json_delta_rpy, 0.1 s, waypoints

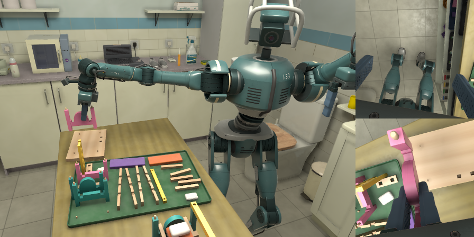R 101 -763 211, 2 -21 -98, -100 -10 0, 13. L 477 62 405, 0 0 -100, 0 -100 0, 110. Base. Camera 1069 -476 691, -89 10 -45, 9 100 4

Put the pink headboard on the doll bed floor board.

{"right": {"position": {"x": -21.5, "y": -5.8, "z": -74.2}, "rotation": {"roll": -0.2, "pitch": 0.0, "yaw": -1.3}, "grip": 0.00}, "left": {"position": {"x": 0.4, "y": 0.1, "z": 0.4}}, "base": {"forward": 0.2, "left": 0.1, "turn_left": 0.0}}
